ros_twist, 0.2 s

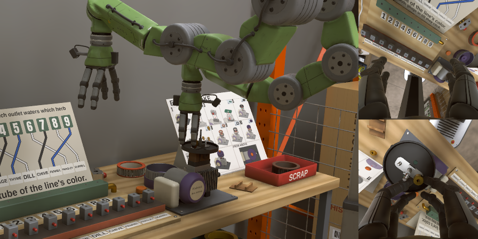R 472 -206 192, 0 0 -100, -34 94 0, 17, tips 18 -16 147, 18 17 147, -18 12 147, -18 -13 147. L 629 51 332, 0 0 -100, 14 -99 0, 126, tips 18 74 147, 18 -74 147, -18 -74 147, -18 74 147. Base. Camera -264 1408 635, 42 -88 -21, -90 -44 5

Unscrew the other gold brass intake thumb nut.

right_twist: {linear: {x: -0.014, y: 0.021, z: 0.000}, angular: {x: 0.01, y: 0.00, z: 1.49}}
right_gripper: {position: 0.001}
right_thumb: {thumb_x: 0.002, thumb_y: 0.031, thumb_z: -0.018}
right_index: {index_x: 0.000, index_y: -0.049, index_z: -0.025}
right_middle: {middle_x: 0.000, middle_y: -0.064, middle_z: -0.025}
right_ring: {ring_x: 0.000, ring_y: 0.059, ring_z: -0.025}
left_twist: {linear: {x: 0.000, y: 0.000, z: 0.000}, angular: {x: 0.00, y: 0.00, z: 0.00}}
left_gripper: {position: 0.126}
left_thumb: {thumb_x: 0.000, thumb_y: 0.000, thumb_z: 0.000}
left_index: {index_x: 0.000, index_y: 0.000, index_z: 0.000}
left_middle: {middle_x: 0.000, middle_y: 0.000, middle_z: 0.000}
left_ring: {ring_x: 0.000, ring_y: 0.000, ring_z: 0.000}
cmd_vel: {linear: {x: 0.000, y: 0.000}, angular: {z: 0.00}}
